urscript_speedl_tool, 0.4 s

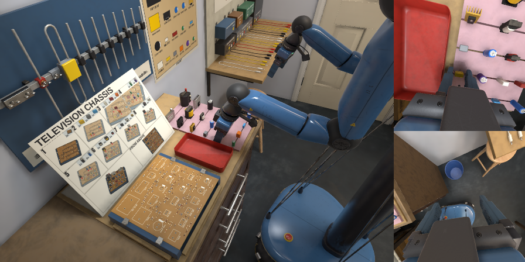R 346 590 1018, -23 96 19, 64 0 77, 94. L 59 669 664, -23 97 12, 47 0 88, 30. Base. Camera 707, -3 69 72, 100 4 0

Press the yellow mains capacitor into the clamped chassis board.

speedl(in_tool([0.000, 0.000, 0.000, 0.00, 0.00, 0.00]), a=5) # right
rq_move(0) # right
speedl(in_tool([0.000, 0.000, 0.001, 0.00, 0.00, 0.00]), a=5) # left
rq_move(254) # left
set_base([0.000, 0.000, 0.000])
